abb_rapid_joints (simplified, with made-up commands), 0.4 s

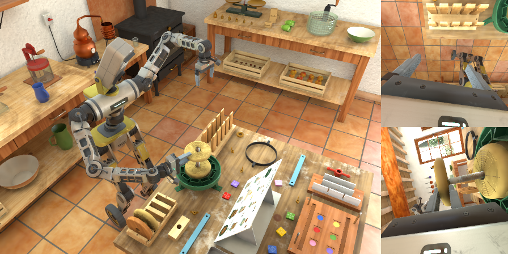R joints 60 21 -61 66 -36 42 5, 582 52 230, 20 98 0, 0 0 -100, 23. L joints 4 128 6 90 129 -98 4, 341 451 393, 0 0 -100, 0 -100 0, 110. Torso joints 407. Base. Camera 1323 -679 1358, -52 53 -67, 73 68 -3
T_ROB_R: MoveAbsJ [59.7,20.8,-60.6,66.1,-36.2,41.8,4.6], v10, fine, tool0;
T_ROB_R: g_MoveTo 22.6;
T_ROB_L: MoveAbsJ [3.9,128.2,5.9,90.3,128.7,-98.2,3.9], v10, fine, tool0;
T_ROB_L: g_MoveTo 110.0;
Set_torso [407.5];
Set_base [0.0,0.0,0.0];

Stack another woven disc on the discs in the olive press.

T_ROB_R: MoveAbsJ [52.9,15.7,-57.6,55.5,-35.1,47.7,-7.3], v200, fine, tool0;
T_ROB_R: g_MoveTo 0.0;
T_ROB_L: MoveAbsJ [3.9,128.2,5.9,90.4,128.7,-98.3,4.0], v10, fine, tool0;
